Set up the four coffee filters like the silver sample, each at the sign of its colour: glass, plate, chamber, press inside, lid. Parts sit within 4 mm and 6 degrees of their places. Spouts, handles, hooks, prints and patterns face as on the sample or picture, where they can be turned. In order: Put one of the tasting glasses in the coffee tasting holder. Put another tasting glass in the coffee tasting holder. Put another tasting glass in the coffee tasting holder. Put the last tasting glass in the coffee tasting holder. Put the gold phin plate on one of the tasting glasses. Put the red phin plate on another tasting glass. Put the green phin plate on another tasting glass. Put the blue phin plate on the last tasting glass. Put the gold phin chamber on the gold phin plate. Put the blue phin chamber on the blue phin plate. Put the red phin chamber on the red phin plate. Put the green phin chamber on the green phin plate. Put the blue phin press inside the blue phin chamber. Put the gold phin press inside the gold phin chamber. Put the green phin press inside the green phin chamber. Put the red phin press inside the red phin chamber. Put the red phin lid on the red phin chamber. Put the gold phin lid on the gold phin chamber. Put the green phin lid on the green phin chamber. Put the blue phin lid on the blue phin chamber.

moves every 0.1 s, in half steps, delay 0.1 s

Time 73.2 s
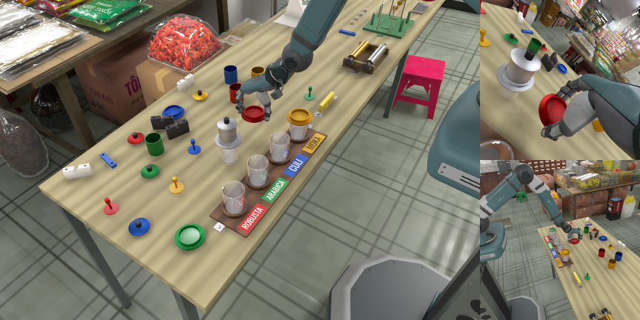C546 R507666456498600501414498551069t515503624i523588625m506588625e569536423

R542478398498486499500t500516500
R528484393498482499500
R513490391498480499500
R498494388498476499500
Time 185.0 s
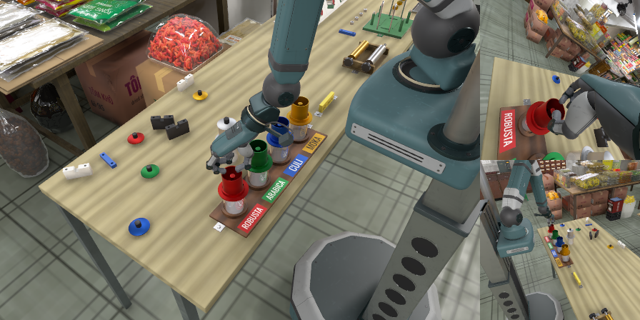C546 R489659393498600499402497483010t518529607i518564608m506543572e540522406

R500488500t499494500m500500502
R499478502501500503500t499495500i499505500
R492472509501502503500
R479474520500506500500i500501500
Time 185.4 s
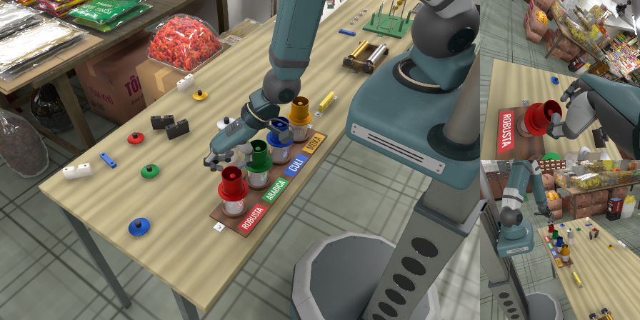C546 R488656394496600500402496483018t517523607i517570608m506543574e543520407

R453488541500512500500
R433506561500516500500
R422522573500518500500
R419526578500520500500
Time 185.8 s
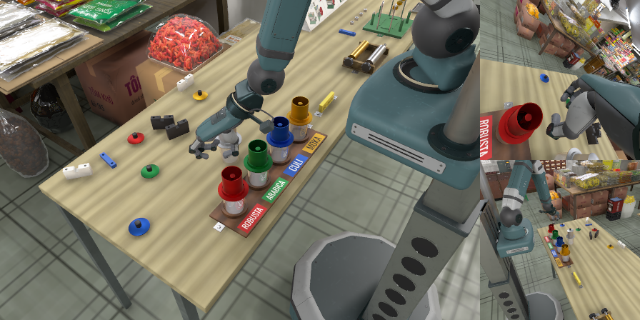C546 R476656404497600500400497493019t517523607i517570607m506543574e539522412

R418528580500518500500
R418530580500516500500
R418534580502516501500
R419534578502514501500
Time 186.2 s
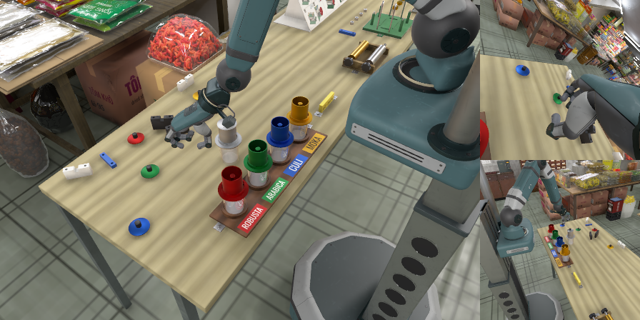C546 R459662420498600500400498505019t517523607i517570607m506543574e530532420

R419534578502514501500
R419534578501514503500
R419536578501512503500
R419538578502512501500
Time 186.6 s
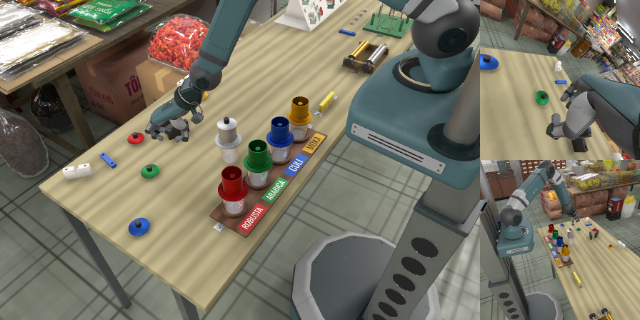C546 R442670435497600500401497515019t517523607i517570607m506543574e522545427

R420538577500510500500
R420538577502510501500
R421540575501510503500
R422542573501508503500
